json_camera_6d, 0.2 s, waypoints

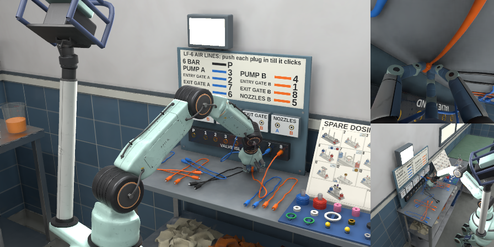R 276 194 1894, 9 61 79, -99 -6 16, 5, tips 0 -22 145, 2 0 146, -7 0 149. Base. Camera 1677, -3 -95 -32
{"arm": {"position": [0.276, 0.194, 1.894], "rotation": [-0.146, 0.788, -0.598, -0.985, -0.062, 0.159], "gripper": 0.005, "thumb": [0.000, -0.022, 0.145], "index": [0.002, 0.000, 0.146], "middle": [-0.007, 0.000, 0.149]}, "base": [0.000, 0.000, 0.000]}

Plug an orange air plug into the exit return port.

{"arm": {"position": [0.276, 0.185, 1.891], "rotation": [-0.146, 0.788, -0.598, -0.985, -0.062, 0.159], "gripper": 0.047, "thumb": [0.000, 0.010, 0.125], "index": [-0.036, -0.021, 0.102], "middle": [0.038, -0.022, 0.099]}, "base": [0.000, 0.000, 0.000]}
